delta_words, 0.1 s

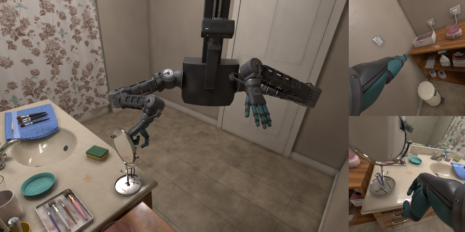R -151 602 763, 15 94 -31, -95 5 -30, 8, tips 18 30 106, 18 64 108, 7 43 74, -10 40 66. L 326 430 753, 0 99 -11, -5 11 99, 30, tips 56 -104 75, 27 -144 97, 4 -153 102, -17 -145 97. Base. Camera 690, 1 48 87, 100 -2 0

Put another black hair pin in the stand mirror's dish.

R left 2 up 16 away 20 ccw 6 open 1t500500500i501500500m500500500r500500499 L right 0 open 1i500500500m500500500r500500500 B500500500
